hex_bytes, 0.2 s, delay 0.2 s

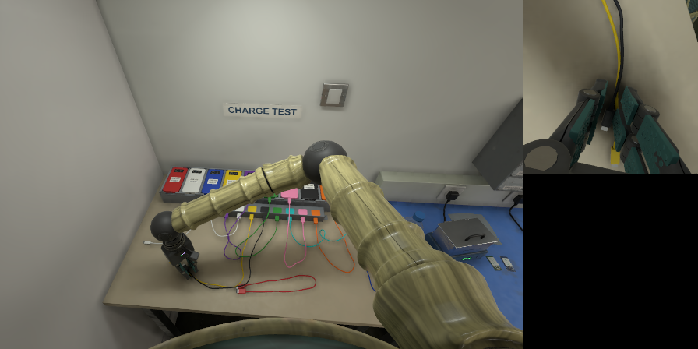R -257 853 398, 9 99 -9, -72 0 -70, 21. Base. Camera 1676, 0 70 71, 100 0 0

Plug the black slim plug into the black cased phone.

800800800800800800FFF800800800
